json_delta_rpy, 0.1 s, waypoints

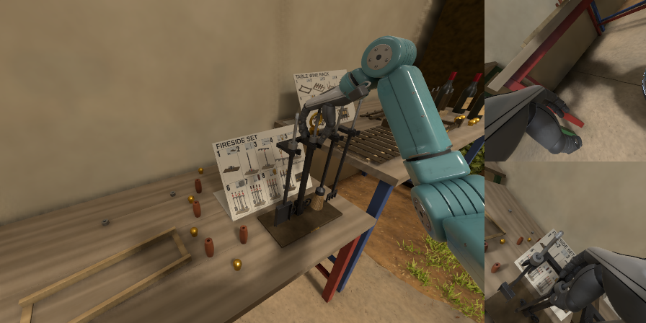R 668 -338 985, 5 0 -100, 91 41 4, 33, tips 16 22 124, 21 69 125, 4 71 125. L 95 420 483, 0 0 -100, -100 0 0, 49, tips 15 -15 124, 21 -79 126, 4 -79 125. Base. Head -15 31. Camera 242 -24 1199, 83 -23 -51, -26 -96 0

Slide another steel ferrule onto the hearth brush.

{"right": {"position": {"x": 0.0, "y": 0.1, "z": 0.1}, "grip": 0.37, "thumb": {"thumb_x": 0.1, "thumb_y": -1.1, "thumb_z": 0.0}, "index": {"index_x": 0.0, "index_y": 2.5, "index_z": 0.1}, "middle": {"middle_x": 0.0, "middle_y": 1.0, "middle_z": 0.0}}, "left": {"rotation": {"roll": 0.1, "pitch": 0.0, "yaw": 0.0}, "thumb": {"thumb_x": 0.1, "thumb_y": 0.5, "thumb_z": 0.0}, "index": {"index_x": 0.0, "index_y": -0.1, "index_z": 0.0}, "middle": {"middle_x": 0.0, "middle_y": -0.1, "middle_z": 0.0}}, "base": {"forward": 0.0, "left": 0.2, "turn_left": 0.0}, "head": {"pan": 0.8, "tilt": 0.4}}
